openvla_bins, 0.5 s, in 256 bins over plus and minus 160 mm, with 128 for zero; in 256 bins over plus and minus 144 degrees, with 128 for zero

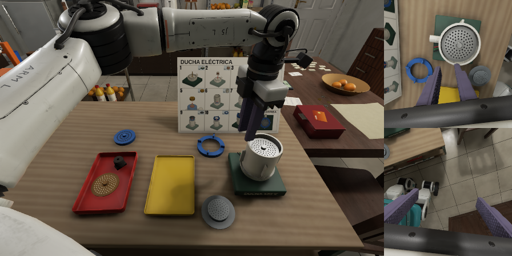R 391 95 51, 0 76 66, 89 30 -34, 128. L 150 10 491, 0 75 66, 25 63 -73, 30. Base. Head 27 41. Camera 509, 0 -76 -66

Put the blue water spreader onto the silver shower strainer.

128 128 128 128 128 128 255 31 119 168 128 120 121 59 128 128 128 128 128
